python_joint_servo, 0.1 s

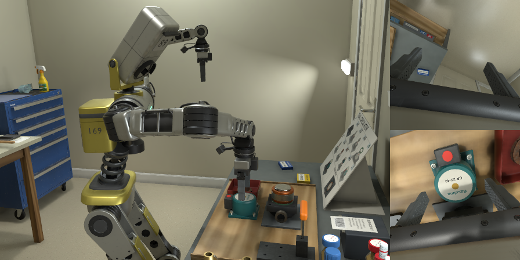R joints 101 39 -114 105 -86 72 -100, 428 -156 95, 0 0 -100, 28 96 0, 100. L joints 12 132 -1 93 132 -99 2, 311 448 404, 0 0 -100, 0 100 0, 110. Torso joints 401. Base. Camera 288 -1325 615, -1 97 -25, 100 0 -4
right.servo_j([1.760, 0.674, -1.982, 1.835, -1.497, 1.255, -1.739])
right.gripper.move(0.100)
left.servo_j([0.207, 2.305, -0.012, 1.629, 2.312, -1.730, 0.038])
left.gripper.move(0.110)
torso.move(0.401)
base.move(0.000, 0.000, 0.000)

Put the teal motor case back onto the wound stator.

right.servo_j([1.756, 0.673, -1.983, 1.834, -1.501, 1.252, -1.738])
